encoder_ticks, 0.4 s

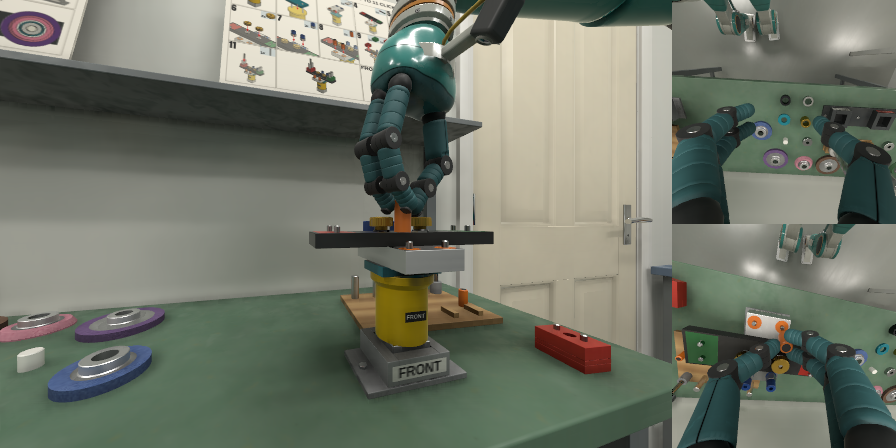R joints 133 81 -80 128 121 -85 -27, 363 -154 183, -1 11 -99, -21 97 11, 4, tips 0 -12 145, 12 8 146, -12 10 146. L joints 144 90 -82 131 129 -96 -19, 320 210 233, 0 -1 -100, 4 100 -1, 64, tips 0 41 145, 12 -40 147, -12 -40 147. Torso joints 407. Base. Head -18 0. Camera 185 -28 159, 95 -31 0, -31 -95 0
3558,2967,1132,3499,3425,1087,1744,4,0,-12,145,12,8,146,-12,10,146,3688,3071,1119,3538,3515,959,1832,64,0,41,145,12,-40,147,-12,-40,147,407,0,0,2048,1843,2049

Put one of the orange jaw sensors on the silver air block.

3555,2971,1131,3522,3415,1092,1759,0,0,-3,141,12,3,144,-12,2,143,3688,3071,1119,3538,3515,959,1833,64,0,41,145,12,-39,147,-12,-39,147,407,0,0,2048,1844,2049
